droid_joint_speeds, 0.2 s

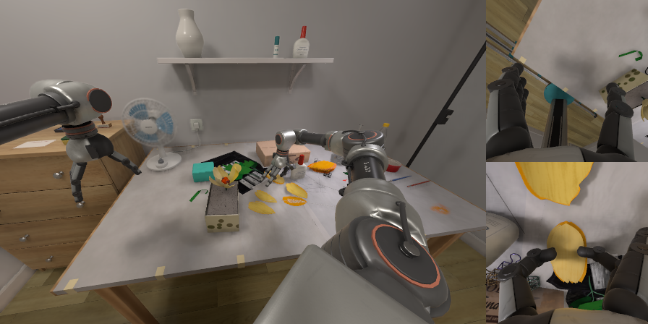R joints 103 79 -123 61 -76 74 80, 478 -699 14, 1 2 -100, 19 98 2, 29, tips 0 -25 129, 23 101 130, 0 23 131, -23 103 129. L joints 111 -8 -99 50 114 -94 147, 668 -48 254, 0 0 -100, 0 -100 0, 126, tips 0 76 145, 23 -74 147, 0 -74 147, -23 -74 147. Torso joints 548. Base. Camera 113 -63 560, 60 -60 -53, -71 -71 0

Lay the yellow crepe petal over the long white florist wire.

[-0.07, -0.02, -0.01, -0.01, 0.04, -0.07, -0.01, 0.77, 0.000, 0.000, 0.000, 0.000, -0.012, 0.008, 0.000, 0.000, 0.000, 0.000, 0.000, 0.000, 0.00, 0.00, 0.00, 0.00, 0.00, 0.00, 0.00, 0.00, 0.000, 0.000, 0.000, 0.000, 0.000, 0.000, 0.000, 0.000, 0.000, 0.000, 0.000, 0.000, 0.000, 0.000, 0.000, 0.00]
